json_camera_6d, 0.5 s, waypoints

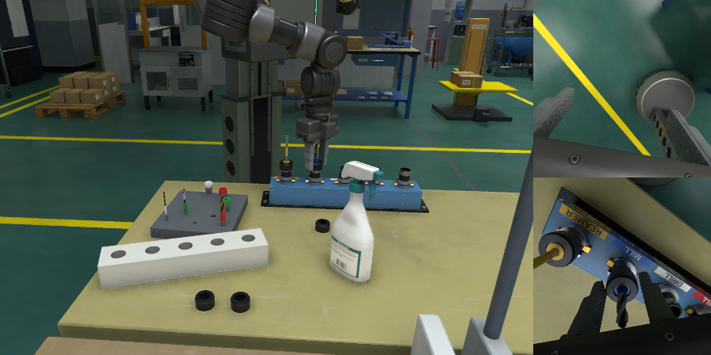R 127 -38 1074, 0 92 40, 75 -26 61, 40. L 648 -542 1422, 0 92 39, -79 24 -56, 110. Base. Camera 503, 0 -92 -39
{"right": {"position": [0.127, -0.038, 1.074], "rotation": [-0.666, -0.296, 0.685, 0.746, -0.262, 0.612], "gripper": 0.040}, "left": {"position": [0.648, -0.542, 1.422], "rotation": [0.611, 0.314, -0.727, -0.791, 0.238, -0.563], "gripper": 0.110}, "base": [0.000, 0.000, 0.000]}

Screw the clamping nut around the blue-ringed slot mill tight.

{"right": {"position": [0.127, -0.037, 1.075], "rotation": [-0.698, -0.284, 0.657, 0.716, -0.275, 0.642], "gripper": 0.042}, "left": {"position": [0.648, -0.542, 1.422], "rotation": [0.611, 0.314, -0.727, -0.792, 0.238, -0.562], "gripper": 0.110}, "base": [0.000, 0.000, 0.000]}
